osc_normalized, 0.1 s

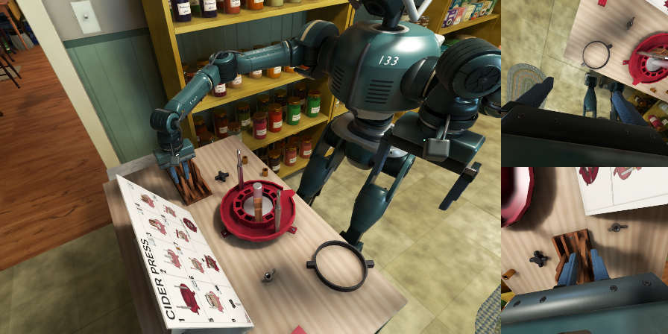R 600 -285 869, 0 0 -100, 98 -18 0, 25. L 400 269 1096, 0 0 -100, 0 -100 0, 110. Base. Camera 828 327 1438, -49 -57 -66, -74 67 -4

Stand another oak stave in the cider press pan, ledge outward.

[0.000, 0.000, 0.000, 0.000, 0.000, 0.000, 1.00, 0.000, 0.000, 0.000, 0.000, 0.000, 0.000, -1.00, 0.000, 0.000, 0.000]
